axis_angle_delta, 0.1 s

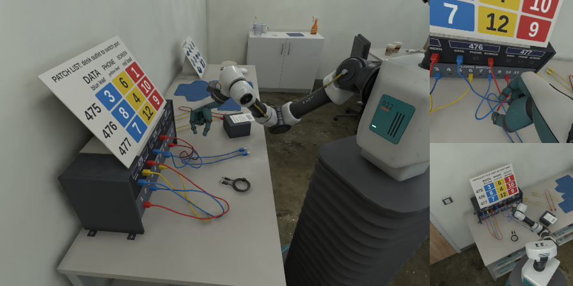R 476 -377 203, 20 29 -94, 62 -78 -11, 14, tips 14 27 124, 15 67 126, 6 44 74, -10 41 66, -22 39 59. Base. Camera 686 339 683, -29 -76 -58, -94 35 0

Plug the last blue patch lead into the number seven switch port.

position: -1.1 0.7 -0.6; rotation: 0.05 0.20 0.98 9.1; gripper: 1.4; thumb: -0.1 0.0 0.0; index: 0.0 0.0 0.0; middle: 0.0 0.0 0.0; ring: 0.0 0.0 0.0; little: 0.0 0.0 0.0
base: 0.0 0.0 0.0
